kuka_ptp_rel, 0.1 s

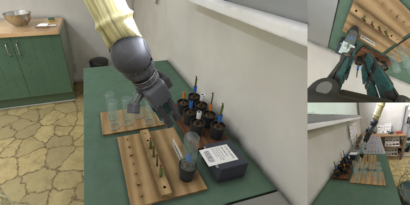R joints 148 -2 -36 136 -63 25 62, 553 -491 272, 44 -17 -88, 37 93 1, 27. Torso joints 719. Base. Camera 134 -760 644, 66 51 -55, 62 -79 1

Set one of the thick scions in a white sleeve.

PTP_REL {A1 -3.19, A2 -0.26, A3 -1.03, A4 1.10, A5 3.50, A6 3.72, A7 -3.15}
